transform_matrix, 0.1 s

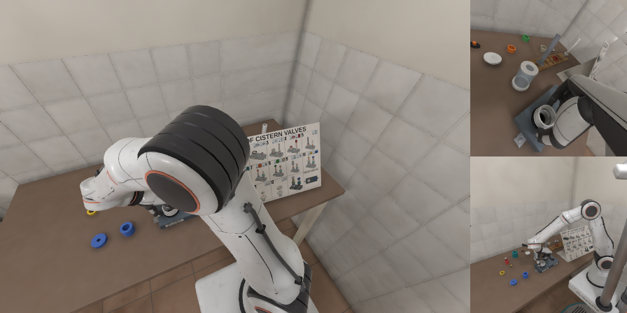R 472 211 65, -1 0 -100, 35 -94 -1, 40, tips 21 24 177, 21 109 178, 9 62 103, -14 57 91, -30 55 80. Base. Camera 15 126 737, 64 -28 -71, -40 -92 0
matrix: 0.937 0.350 -0.008 0.472 0.350 -0.937 0.004 0.211 -0.006 -0.006 -1.000 0.065; gripper: 0.040; thumb: 0.021 0.024 0.177; index: 0.021 0.109 0.178; middle: 0.009 0.062 0.103; ring: -0.014 0.057 0.091; little: -0.030 0.055 0.080
base: 0.000 0.000 0.000

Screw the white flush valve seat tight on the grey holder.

matrix: 0.694 0.720 0.000 0.472 0.720 -0.694 -0.002 0.212 -0.002 0.002 -1.000 0.066; index: 0.021 0.108 0.178; middle: 0.008 0.062 0.105; ring: -0.014 0.057 0.093; little: -0.030 0.055 0.083
